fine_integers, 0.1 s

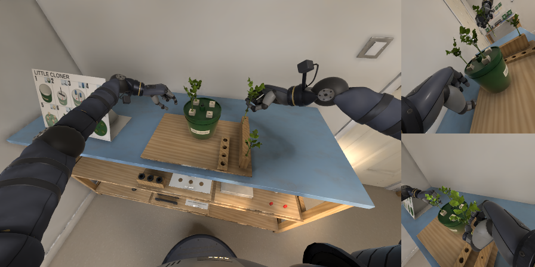R 531 -206 249, 0 76 -65, 100 0 0, 0, tips 17 37 106, 19 52 108, 6 43 68, -10 41 60, -21 40 54. L 695 93 150, 7 -45 -89, -15 88 -45, 22, tips 15 -21 124, 15 -73 125, 6 -43 74, -10 -40 66, -21 -39 59. Camera 128 -7 562, 67 -5 -74, -8 -100 0
53097,-20552,24884,-17070,-17034,-7931,0,1708,3680,10597,1898,5237,10804,641,4329,6832,-972,4114,6046,-2133,4042,5442,69503,9276,15018,-2483,30108,-7178,2168,1461,-2135,12393,1524,-7263,12541,646,-4344,7376,-959,-4039,6553,-2138,-3900,5943

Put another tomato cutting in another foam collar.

57189,-17675,26894,-17804,-16453,-8277,0,1779,3851,10487,1908,4996,10680,630,4328,6852,-986,4089,6072,-2119,4039,5468,69590,9331,14921,-2492,30119,-7190,2160,1470,-2145,12394,1518,-7212,12473,642,-4332,7338,-961,-4048,6514,-2120,-3901,5946
